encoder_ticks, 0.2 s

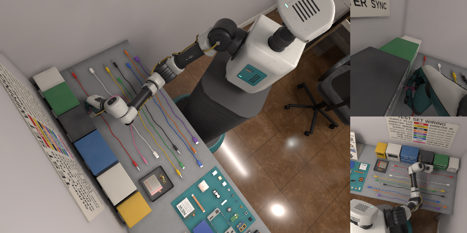R joints 18 26 80 -17 -87 115, 472 -546 45, 39 -16 -91, -38 -92 0, 0, tips 15 37 106, 18 56 110, 7 45 62, -10 43 56, -22 41 51. Torso joints 335. Base. Camera 661 -189 1118, -35 1 -94, -48 86 18
2256,2348,2955,1850,1056,3356,0,15,37,106,18,56,110,7,45,62,-10,43,56,-22,41,51,335,0,0,2048

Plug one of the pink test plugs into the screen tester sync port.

2260,2347,2951,1849,1061,3356,0,20,55,95,23,36,96,7,44,63,-10,43,56,-21,41,51,334,0,0,2048
